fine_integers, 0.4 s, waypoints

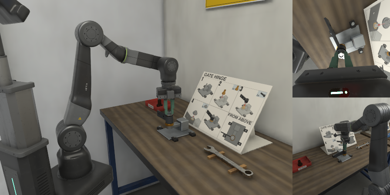R 394 -319 119, 0 0 -100, 62 -79 0, 18. Base. Camera -560 -762 507, 82 49 -29, 50 -87 -5
39438,-31865,11935,29659,10262,-22,1817,0,0,0

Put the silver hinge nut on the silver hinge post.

39453,-31788,11961,31175,3775,-45,50,-14,-8,1
